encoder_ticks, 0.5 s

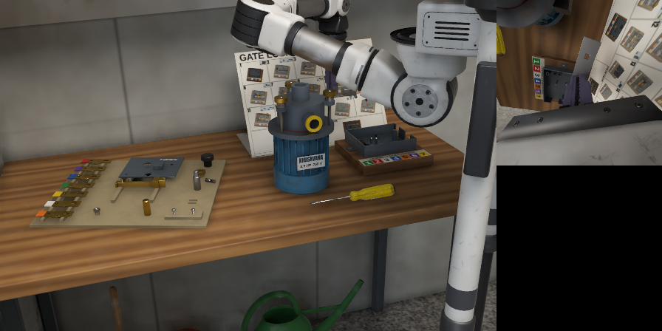R joints -5 108 91 106 73 85 11, 560 -365 191, 1 0 -100, 93 -36 1, 4. Torso joints 666. Base. Camera 10 1050 663, 46 -79 -41, -88 -48 -5
1991,3276,3078,3249,2882,3015,2178,4,666,0,0,2048

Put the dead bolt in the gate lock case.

2142,3252,3151,3339,2936,2927,1909,0,666,0,0,2048
